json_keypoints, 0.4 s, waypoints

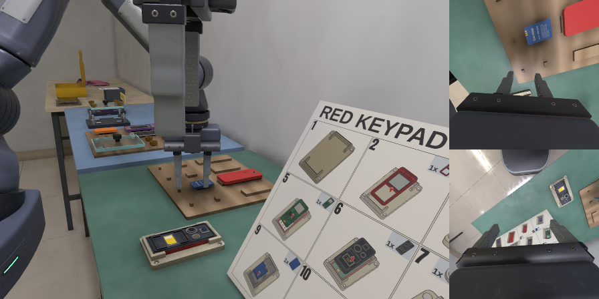R 443 -43 287, 0 0 -100, 0 100 0, 110. L 420 290 65, 0 0 -100, 100 10 0, 46. Base. Camera 481 -317 336, 1 95 -31, 100 0 3
{"right": {"points": [443.6, -43.0, 407.1, 443.4, -108.1, 287.1, 443.4, 21.9, 287.0]}, "left": {"points": [419.8, 290.8, 184.7, 452.3, 293.4, 64.7, 387.1, 287.1, 64.8]}, "base": [0.0, 0.0, 0.000]}

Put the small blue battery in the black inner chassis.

{"right": {"points": [443.6, -42.7, 407.1, 443.3, -107.8, 287.2, 443.3, 22.2, 287.1]}, "left": {"points": [428.6, 345.8, 184.3, 454.3, 325.6, 64.3, 402.9, 366.3, 64.3]}, "base": [-0.1, -0.2, -0.001]}
